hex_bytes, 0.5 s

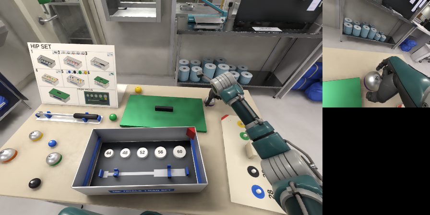R 262 512 516, -12 99 9, 63 0 78, 46, tips 15 5 124, 15 88 125, 6 44 74, -10 40 66, -21 39 60. Base. Camera 535, 0 74 67, 100 0 0

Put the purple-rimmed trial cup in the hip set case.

80180081C800800800A037FF85B8007FC7AA7FE800800800800800800800800800800800800
